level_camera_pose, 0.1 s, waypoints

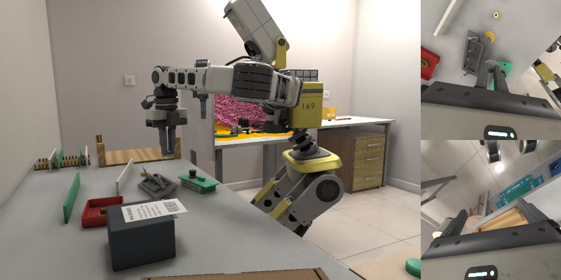R -32 107 1296, 0 100 0, 0 0 -100, 110. L -127 170 833, 0 100 0, 77 0 63, 13. Base. Camera 1022, 0 17 99, 100 2 0
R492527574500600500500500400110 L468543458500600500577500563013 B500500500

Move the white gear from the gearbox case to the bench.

L470543476500600500576500564007 B501500500
